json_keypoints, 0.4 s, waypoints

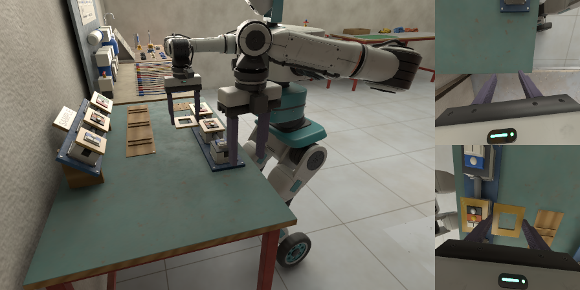R 428 -15 110, 0 0 -100, 99 -17 0, 83. L 428 421 187, 0 0 -100, -100 3 0, 62. Base. Camera 720 860 508, -38 -78 -49, -90 44 -1
{"right": {"points": [427.4, -14.2, 230.3, 377.1, -5.8, 110.2, 478.4, -23.3, 110.5]}, "left": {"points": [428.2, 420.7, 307.1, 387.2, 422.2, 187.2, 468.9, 419.4, 187.0]}, "base": [0.0, 0.0, 0.000]}

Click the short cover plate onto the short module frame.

{"right": {"points": [366.9, 108.5, 238.2, 321.5, 116.7, 118.0, 413.4, 101.4, 118.4]}, "left": {"points": [428.1, 420.8, 306.9, 387.1, 422.1, 187.0, 468.7, 419.3, 186.9]}}
